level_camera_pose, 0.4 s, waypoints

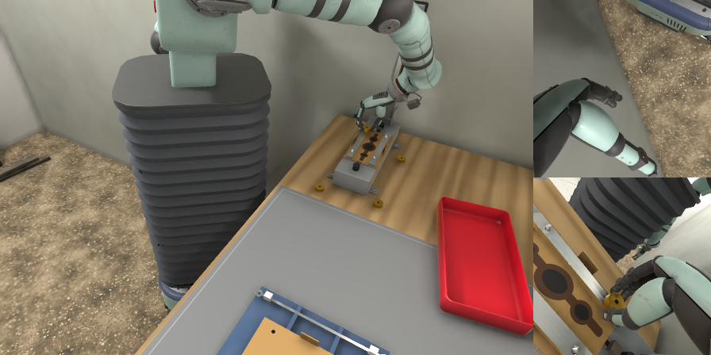R 307 527 875, -1 100 0, -94 -1 35, 19, tips 13 23 105, 21 54 106, 5 54 105. L -320 866 1253, -72 67 18, -69 -71 -12, 81, tips 13 10 103, 18 -89 104, 3 -89 105. Base. Camera 1366, 2 64 77, 100 -3 0
R577632469499600500406499535019t500500500i500500500m500500500 L420717563428567518431429488081t500500500i500500500m500500500 B500500500

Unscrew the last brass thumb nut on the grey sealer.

R577632469500600500433500574024t500497500i500502500m500503500 L420717563428567518431429487081
